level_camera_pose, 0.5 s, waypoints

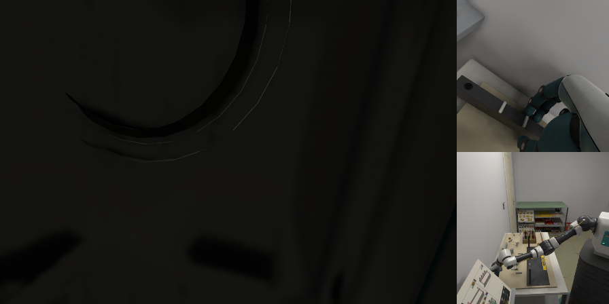R -457 347 727, 0 100 0, -46 0 89, 26, tips 15 27 124, 23 67 125, 6 67 125, -10 40 66, -21 39 59. Base. Camera 1230, 3 24 97, 99 -14 0
R386587432500600500454500589026t500500500i500500500m500500500r500500500l500500500 B500500500

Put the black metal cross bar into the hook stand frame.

R398576436500600500454500589028t500499500i500501500l500500499
